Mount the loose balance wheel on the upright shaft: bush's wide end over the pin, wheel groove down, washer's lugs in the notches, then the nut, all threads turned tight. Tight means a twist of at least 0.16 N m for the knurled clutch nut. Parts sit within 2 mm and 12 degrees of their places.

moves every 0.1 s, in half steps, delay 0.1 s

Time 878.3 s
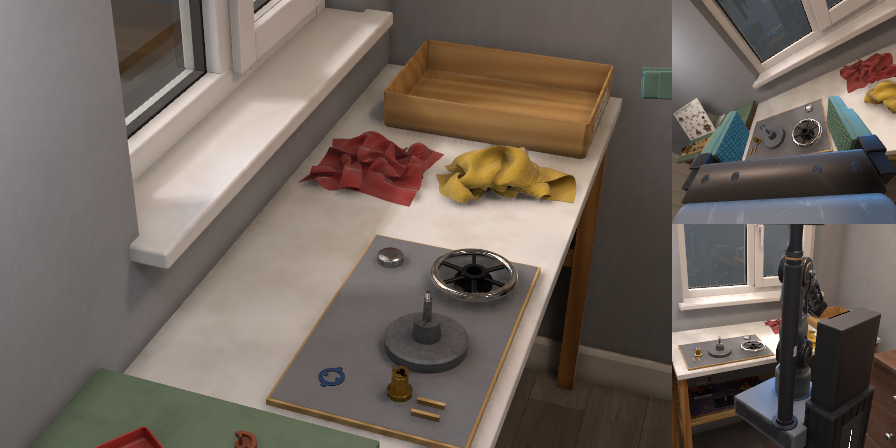C532 R612665613403507524524536590094e683611536

hold
B505500500
B518500500
B534500500
B546500500
B550500500
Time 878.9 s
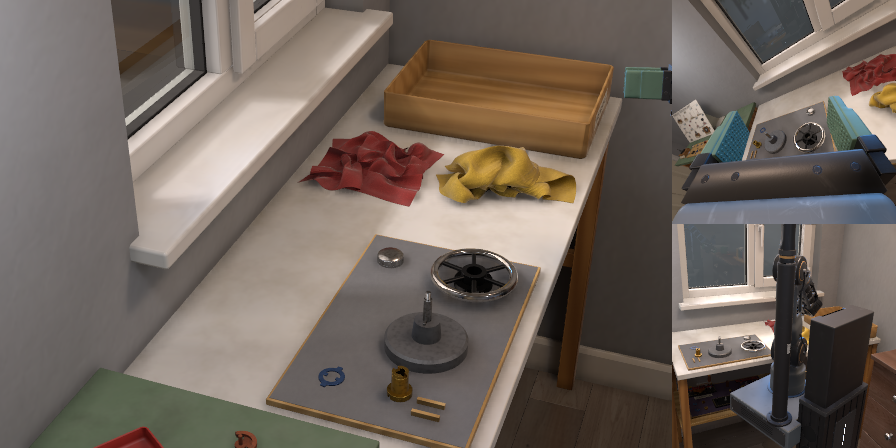C532 R600665613403507524524536590094e671611537

B543500500
B530500500
B513500500
hold
hold
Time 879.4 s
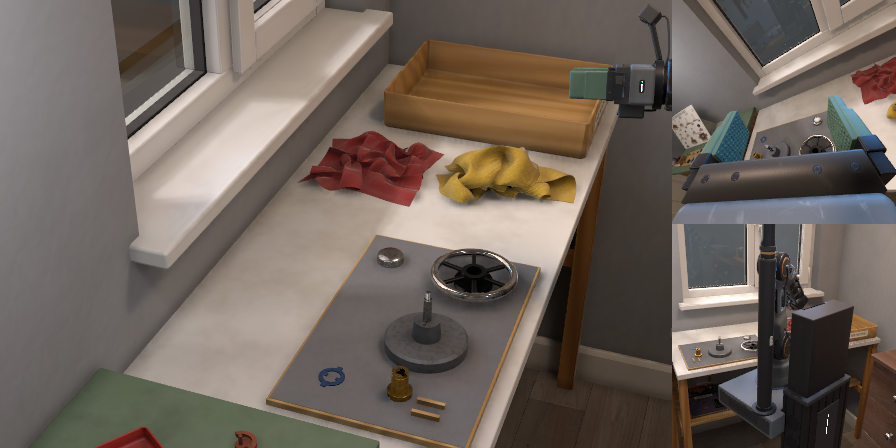C532 R587665613403507524524536590094e658611537

hold
hold
hold
R497502498
R475508495500498500500
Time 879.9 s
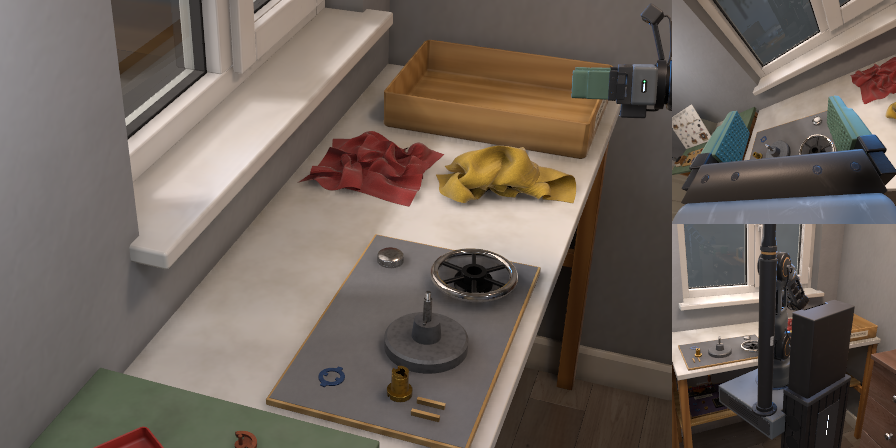C532 R587666613403507524524536590094e658611537

R451516486499496497460
R430528469500490493460
R422540451501486487460
R422548439501484482460
R424552431502482480463
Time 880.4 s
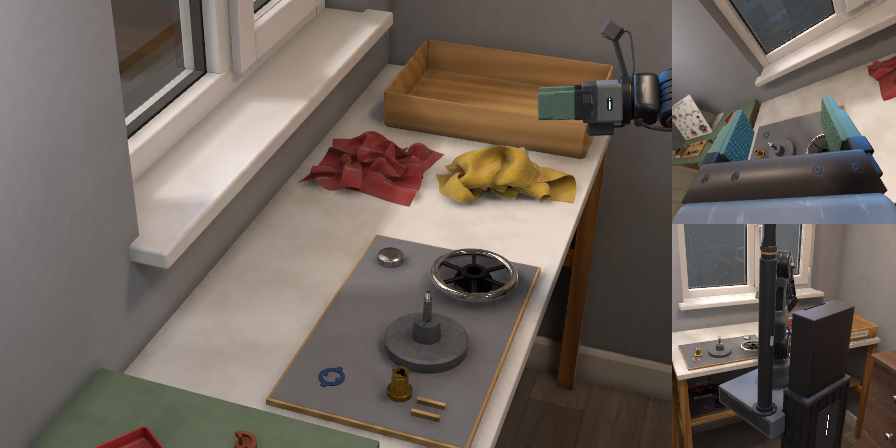C532 R570674604402515515519534592072e656610544

R430552425503480479500
R434552423503478479500
R437554420506476478500
R438556419508476477500
R441556418510476478500
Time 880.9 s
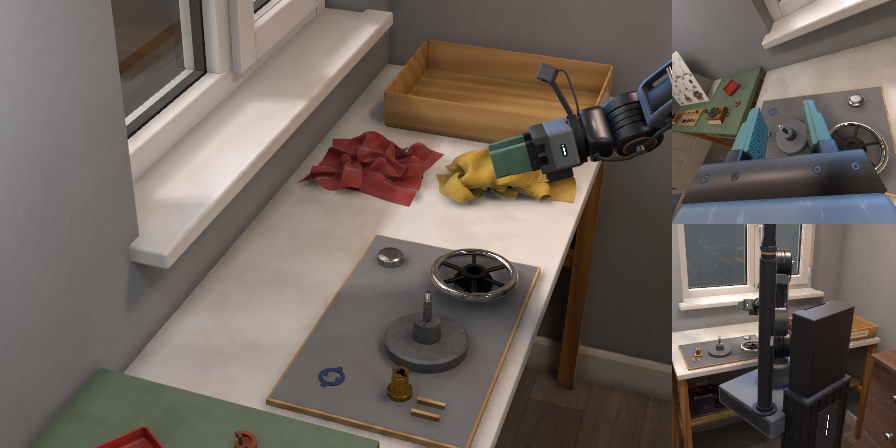C532 R550689582407536496506526596044e648610550

R443556419510476478500
R445554420512474479500
R446556418514474480500
R448556417515476481500
R449558416517476482500
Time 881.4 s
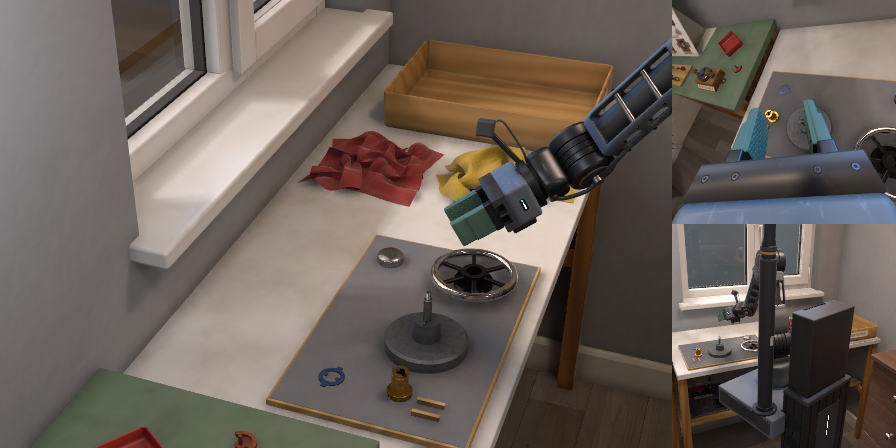C532 R538703563416552483490517598044e634613552

R448558417518476485500
R450558418517476487500
R453558422517478487500
R458554428516480488500
R466546443513484494500
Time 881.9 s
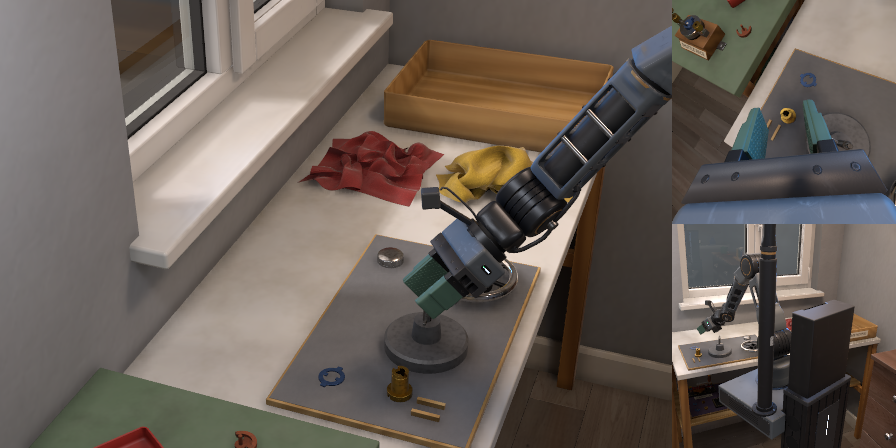C532 R525718542428565476472504596044e617620549

R476536461509488496500
R489522480505494499500
R494514490
hold
hold
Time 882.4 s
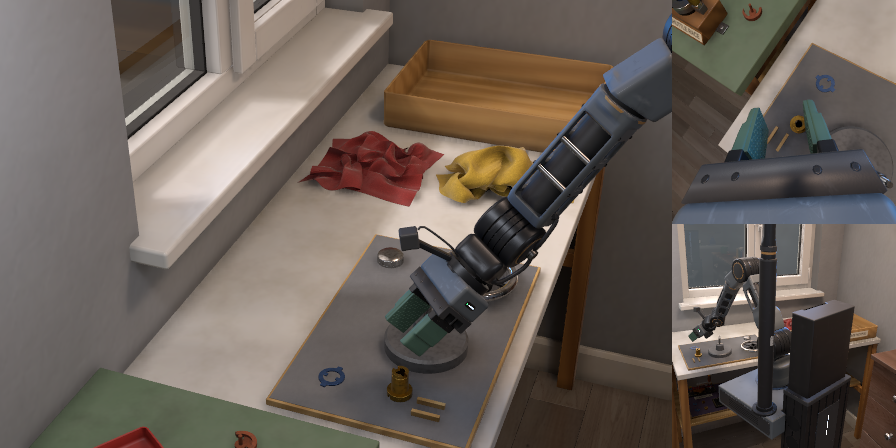C532 R521724536430567475467500594044e611624546

hold
R503508511500506500500
R503518518501510498500
R501540519501512498500
R492554514500510500500
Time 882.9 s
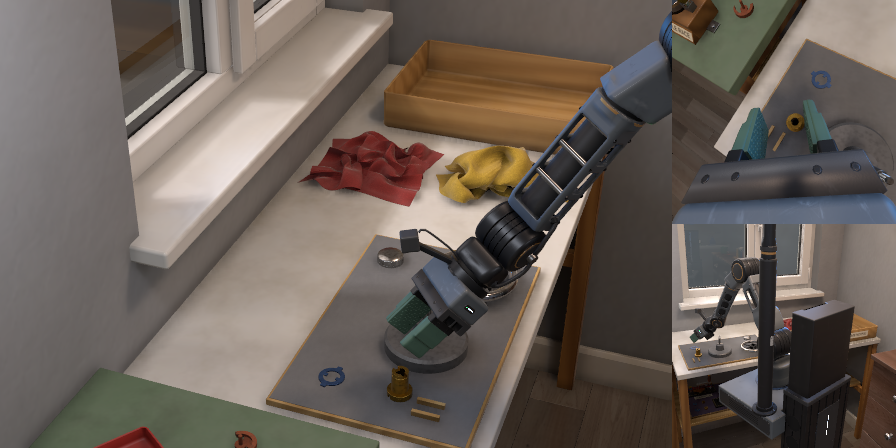C532 R522728539429568479472500596044e608625547

R487564506500508500500
R486560501
R489552498
R491536499
R494522499
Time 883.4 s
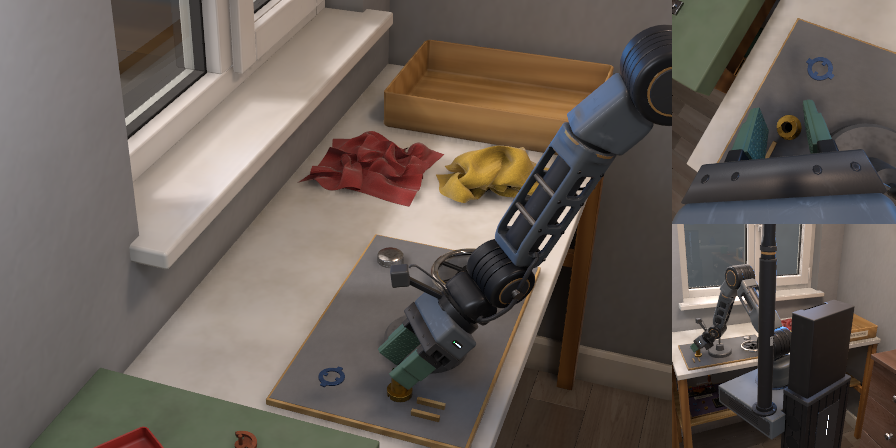C532 R519742540429568482475500597044e598634547

R496512500
R498506499
hold
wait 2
R502500501
R503500502500500500468
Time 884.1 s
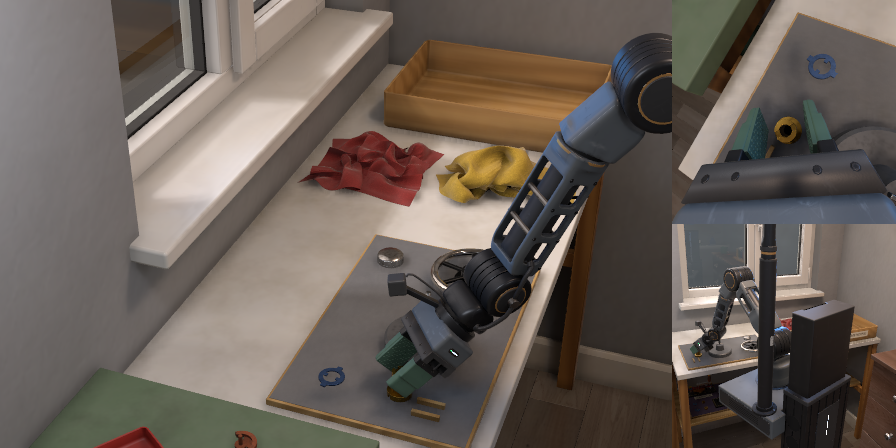C532 R519744539428568482475500597044e597636547

hold
hold
hold
hold
hold
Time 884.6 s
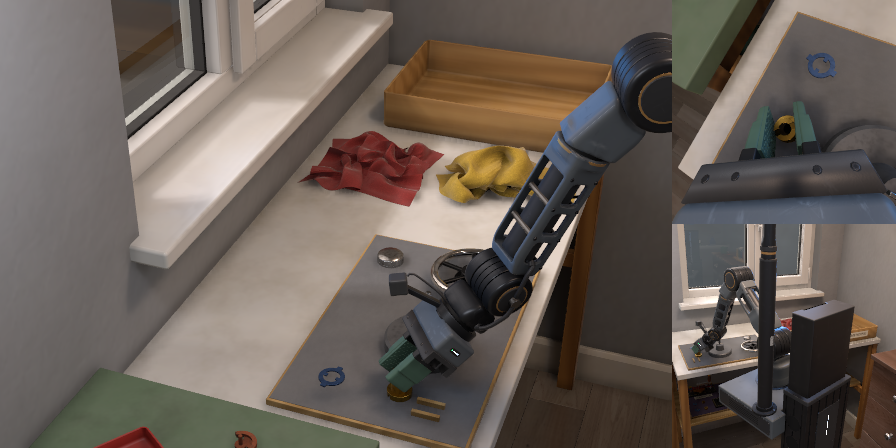C532 R519744540428568482475500597024e597635547

hold
hold
R502474501
R504448505500498500500
R510424515502492501500
R515420527500488500500
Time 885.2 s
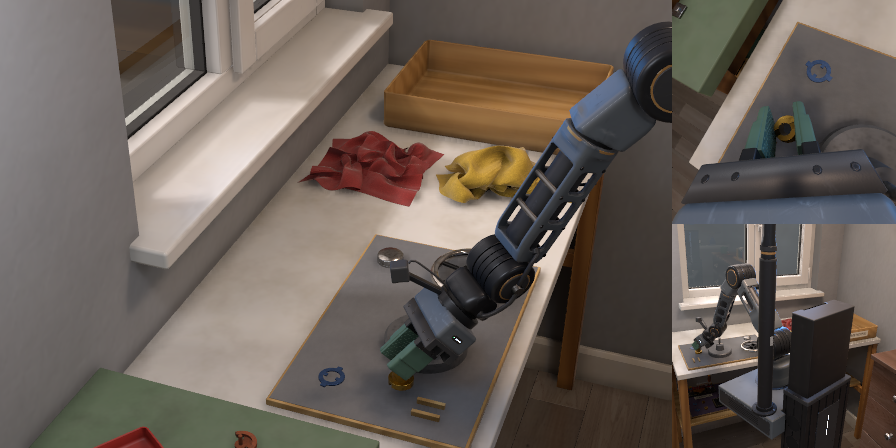C532 R520735541429568481473499596023e603630548

R517426535500486500500
R518438540500482500500
R522450545500478500500
R526454552500474500500
R531458562500470500500
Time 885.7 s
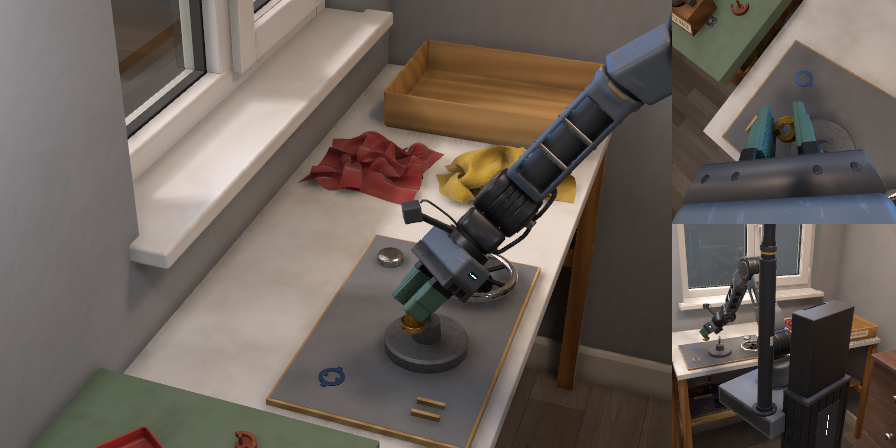C532 R525719552433567468457500590023e615622554

R535464568500464500500
R535474571501462498500
R535482571503462499500
R532492565503464499500
R526500554500466500500
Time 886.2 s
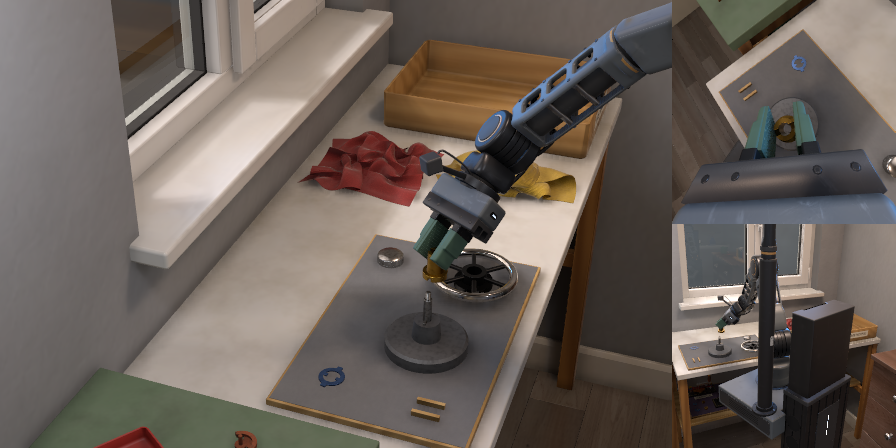C532 R534712569447568450431499572023e618622564

R516508537500472500500
R505514519500480500500
R496514502500490500500
R495508497
R496504495
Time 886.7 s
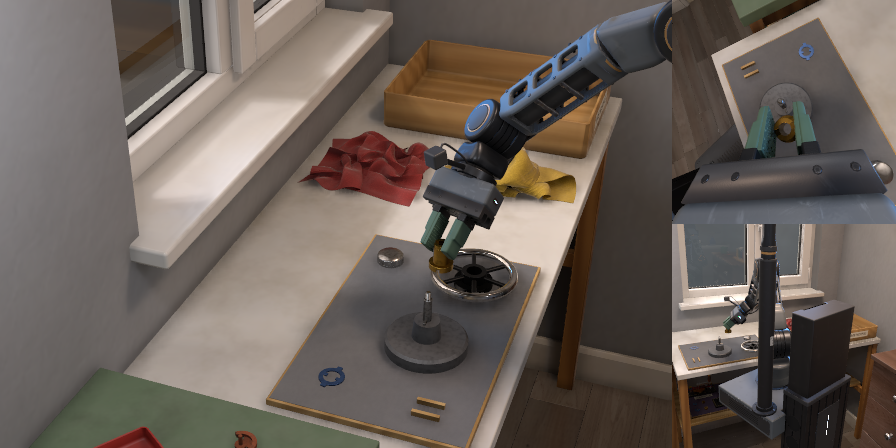C532 R536715574455568442421500561023e614626569

hold
hold
hold
hold
R494500483500498500500
R487500467
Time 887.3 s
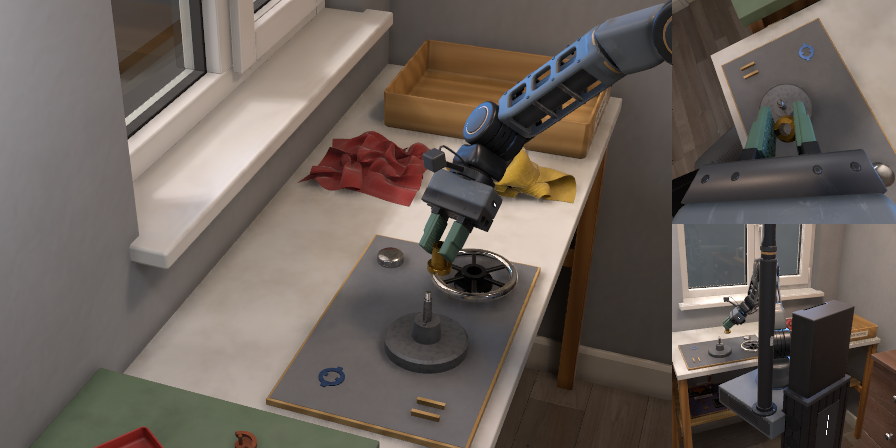C532 R535715573455568442420500560023e614626569

R482504455500498500500
R481510457500498500500
R487518470
R493520484
R499516495
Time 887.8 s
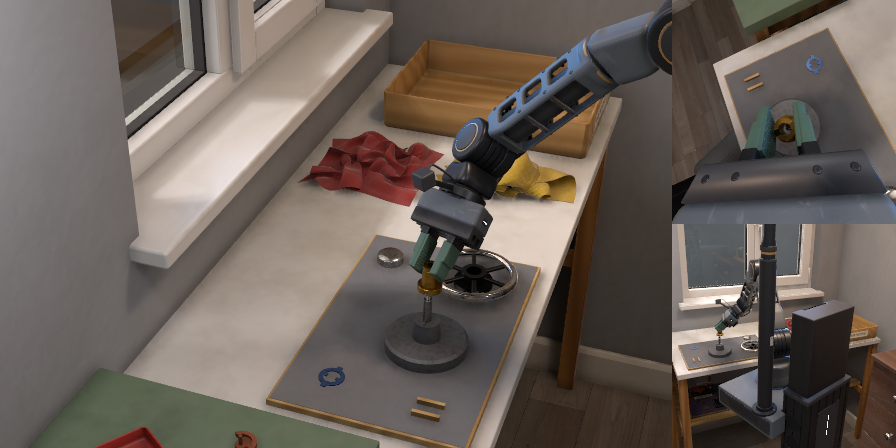C532 R531719564456568441420500559023e611627566

R501510498
R500504500
hold
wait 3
R500500500
R497502501
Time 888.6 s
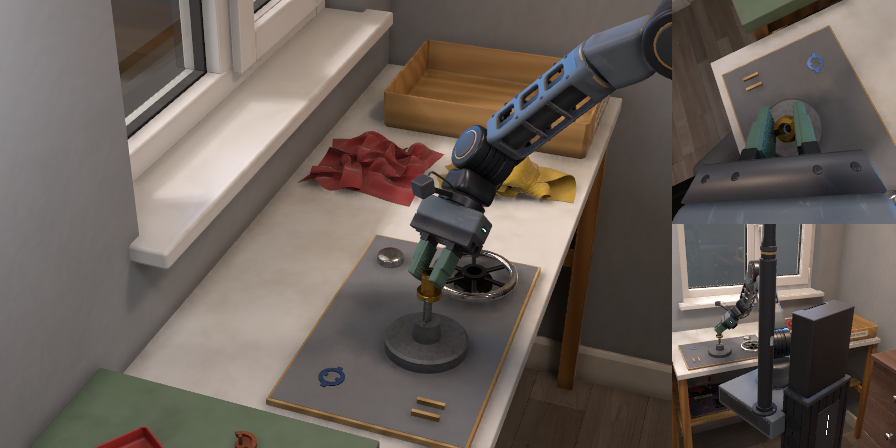C532 R531720564456568441420500559023e610628566

R497504501498500499500
R499504502
R501504503
R500504500
R500506500
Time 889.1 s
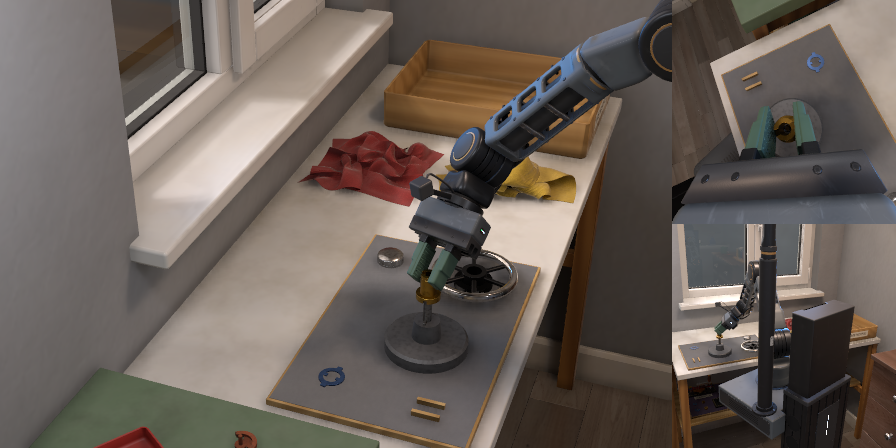C532 R531721564457568441420501559023e609629567

R500506500
hold
R500504500
R500506500
R500508500
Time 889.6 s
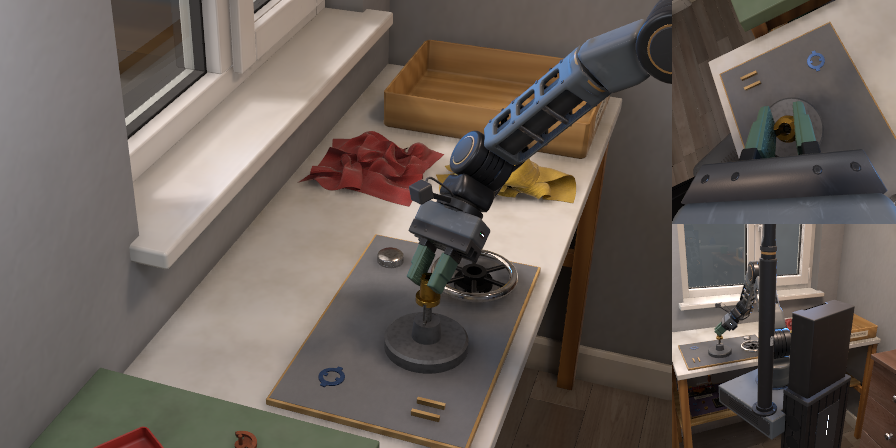C532 R531723564457568441420501559023e608629567

R500510500
R500512500
R500512500
R500510500
R500510500
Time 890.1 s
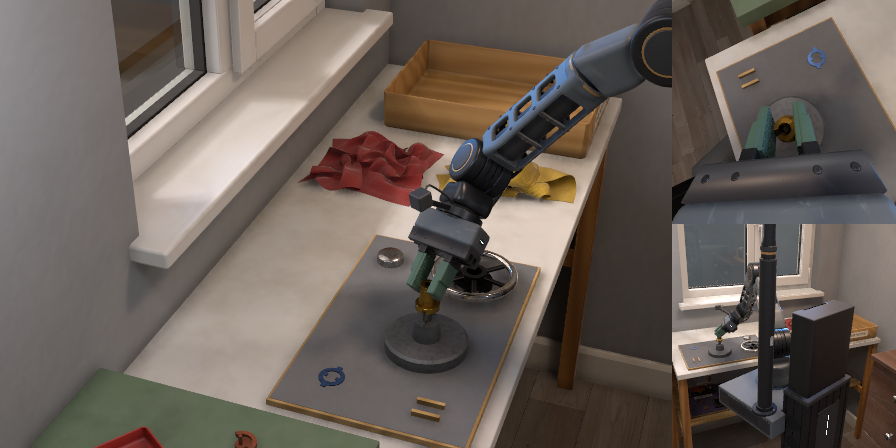C532 R531726564457568441420501559023e607631568

R500510500
R500512500
R501512503
R501512503
R500510500
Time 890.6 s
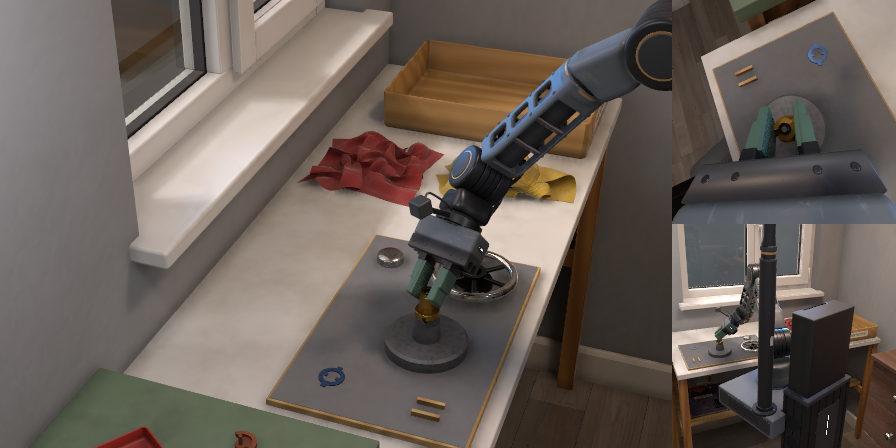C532 R531729564457568440420501559023e605632569

R500506500
R500504500
R500504500
R499506502
R499508502501500498500
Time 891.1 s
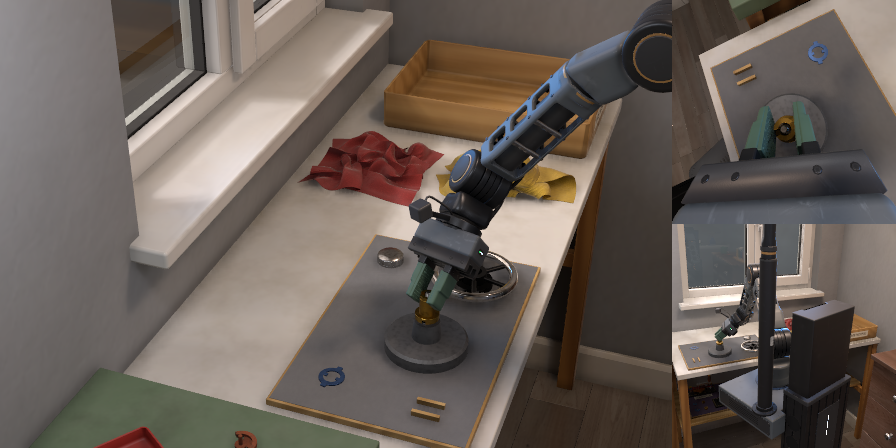C532 R531730564456567440419500559023e605633569

R500500500500500500500
hold
hold
hold
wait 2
R499500502501502498500
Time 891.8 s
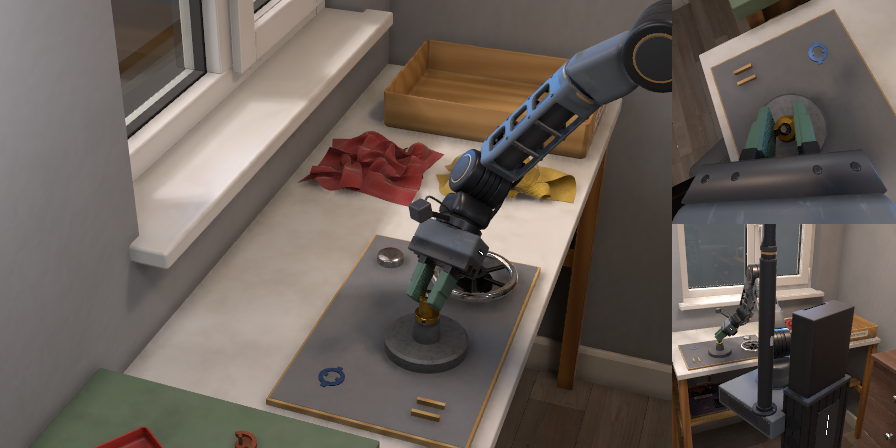C532 R531730564457568440419500559023e605633569

R499500502501506498500
R499502502502510501500
R499500502502510501500
R499500502500510500500
R499502502500510500500
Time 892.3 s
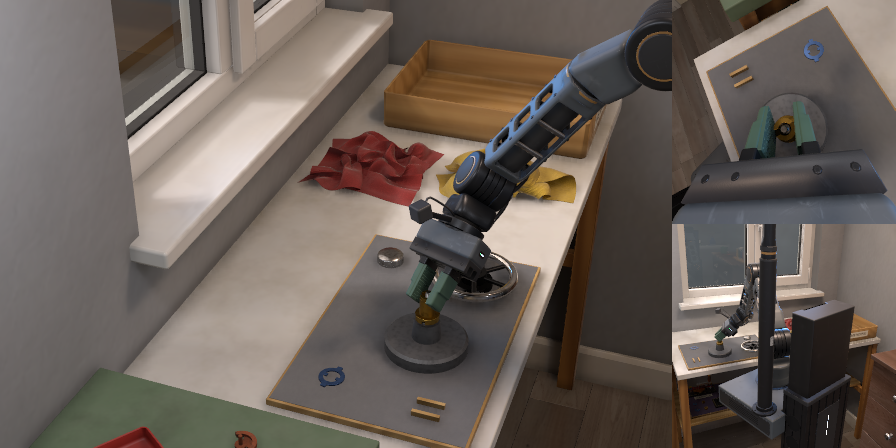C532 R531730564453568444424501565024e606632568

R500500500500500500500
hold
hold
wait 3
R500500500500498500500
R500502500500496500500
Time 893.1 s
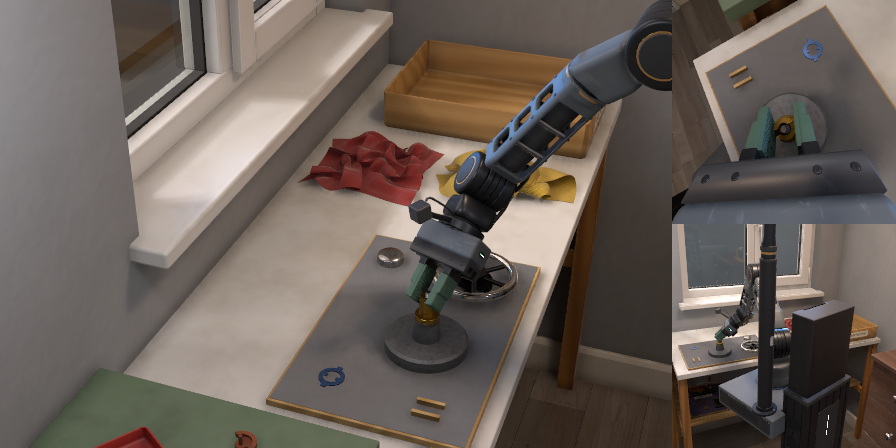C532 R531730564453568444424501565023e605632568

R500504500
R500504500
hold
R499502502
hold
hold
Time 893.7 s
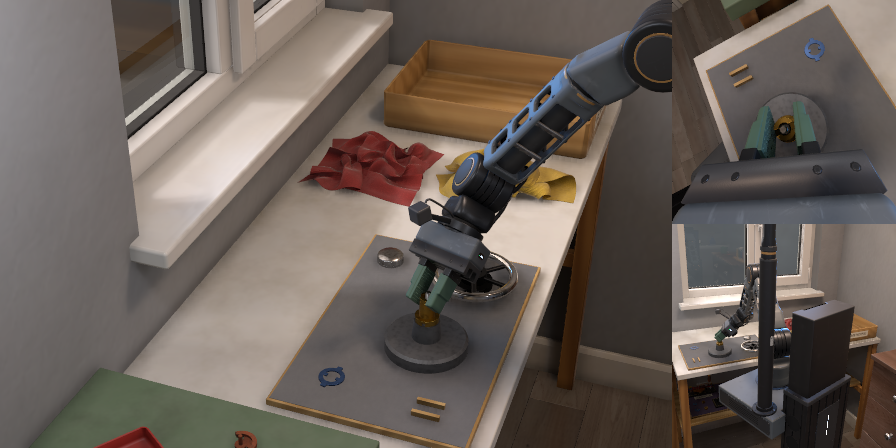C532 R531731564454568443423501563023e605633568

R500500500
hold
hold
hold
R500500500500500500535
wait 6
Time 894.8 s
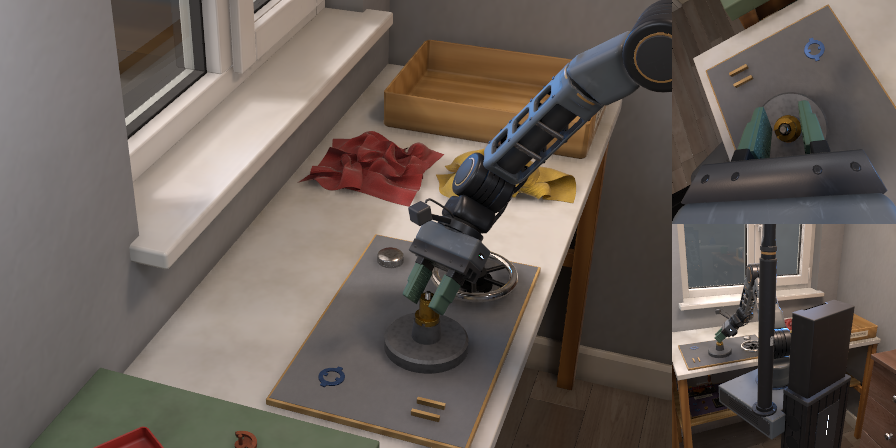C532 R531731564454568443423501563044e605632568

hold
hold
hold
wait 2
R511490518500504500500
R523482536500508500500
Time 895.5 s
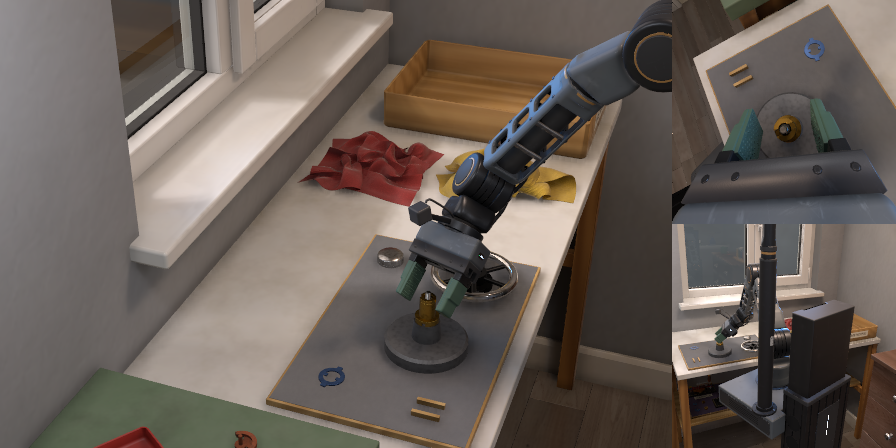C532 R532730565454568444423501564058e606632569

R535480559500516500500
R543488573500522500500
R549494583500526500500
R550498586500528500500
R549504588501528498500
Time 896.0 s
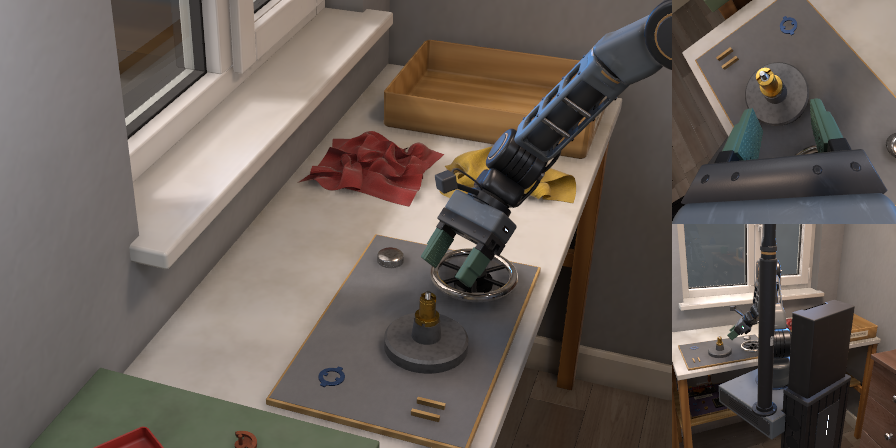C532 R543727584443568454437501578058e615627574

R547508587501528498500
R545512583503528499500
R541516574503524499500
R529518554500518500500
R517518535500512500500
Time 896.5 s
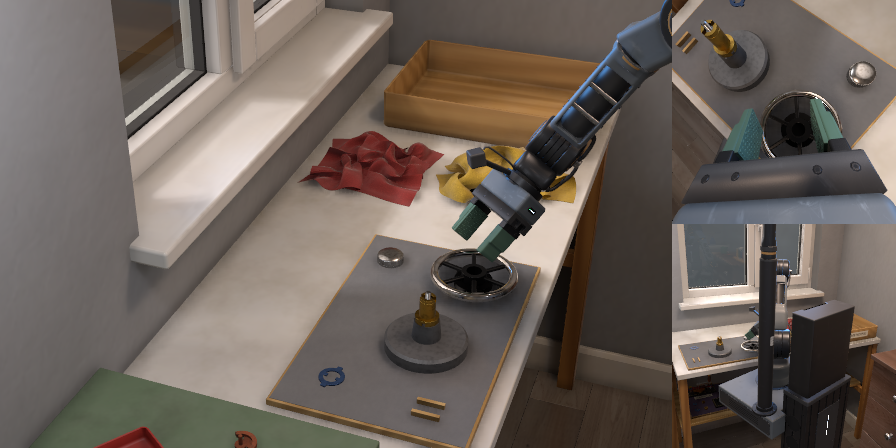C532 R554731604435569468456500590058e621628582

R506514517500508500500
R502510508
R499506502
hold
hold
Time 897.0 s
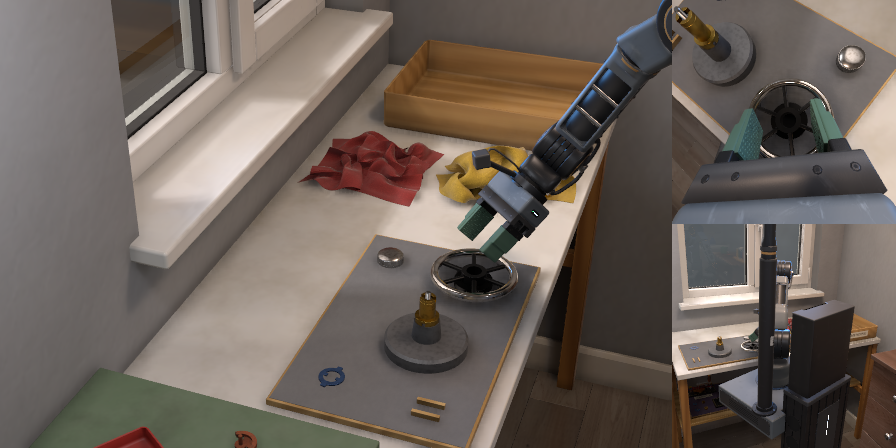C532 R555733606434569470459500591058e621629583

R500500500
R500504500
R495522497500498500500
R490542494500496500500
R488548493
R490542494
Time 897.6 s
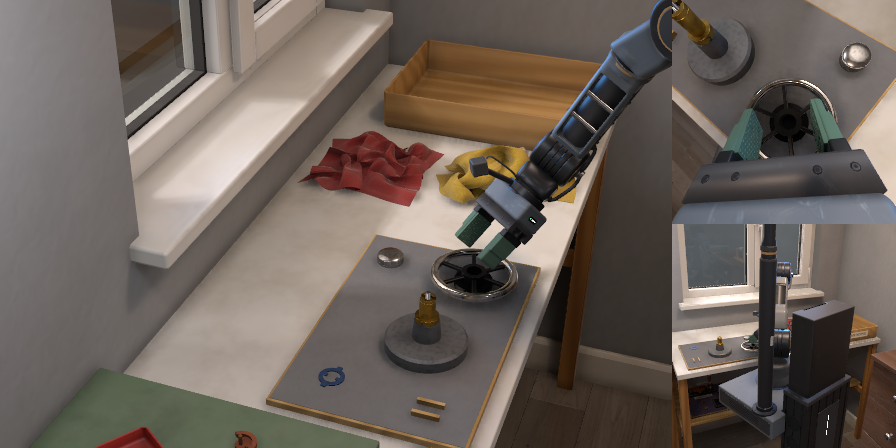C532 R553739605434569469457500591058e617633586

R495528497
R497516498
R498508499
hold
hold
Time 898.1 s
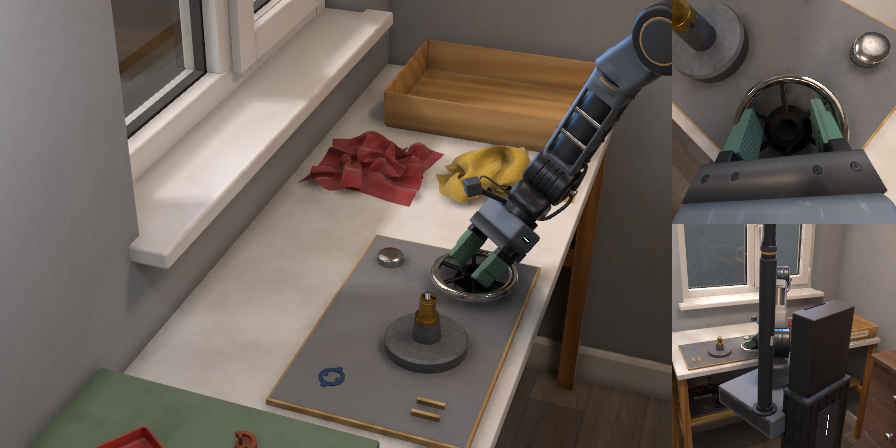C532 R552744605434568469457500590058e615636588

hold
R500498500500500500469
hold
hold
hold
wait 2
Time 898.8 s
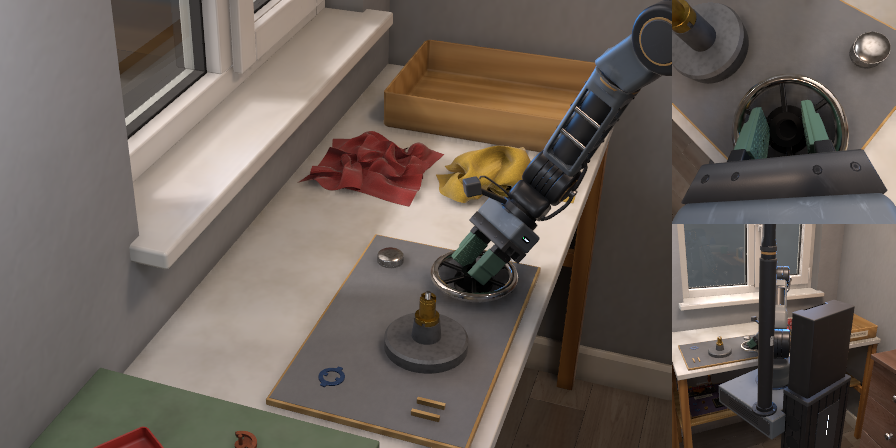C532 R552744605434568469457500591039e615636588

hold
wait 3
R499474495
R495446488
R484418472500504500500
R476408454500506500500
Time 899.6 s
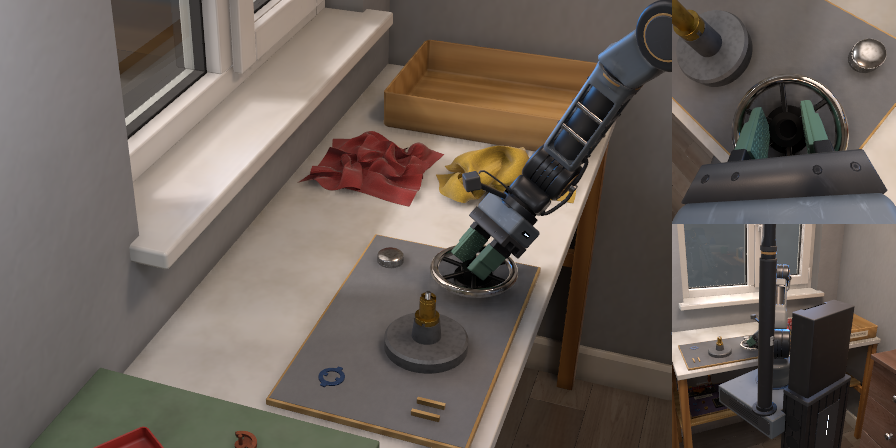C532 R551738603434569469458500591039e618630582

R465412436499508502500
R459426426501508503500
R453442418499510502500
R450452414500510500500
R451464412500510500500
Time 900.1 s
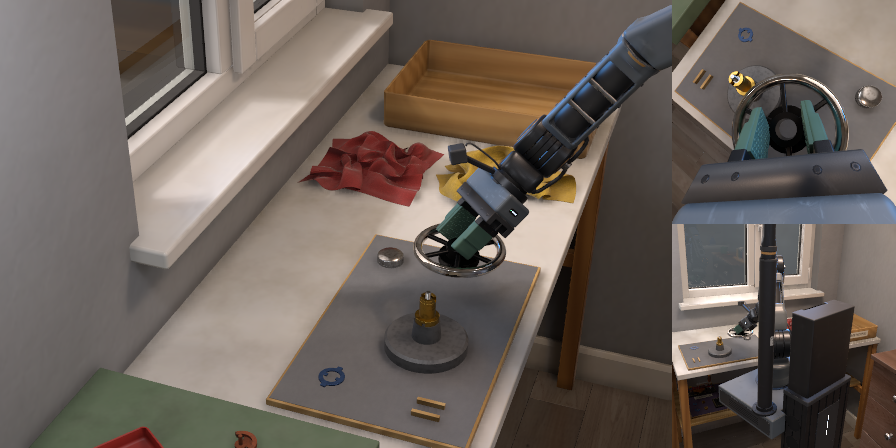C532 R541719585432569475465500594039e622620565

R452472415499510502500
R464488431499508502500
R473498450500506500500
R487504474
R494504490
